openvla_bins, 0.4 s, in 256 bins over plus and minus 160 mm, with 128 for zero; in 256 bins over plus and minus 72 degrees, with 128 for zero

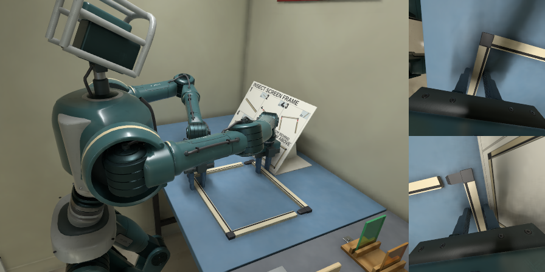R 232 132 1049, -1 90 43, 91 -16 37, 31. L -26 177 949, -1 91 42, 91 -16 37, 31. Base. Camera 1436, 1 -90 -44

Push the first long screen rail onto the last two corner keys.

128 128 128 128 127 127 1 128 128 128 128 128 128 0 128 128 128
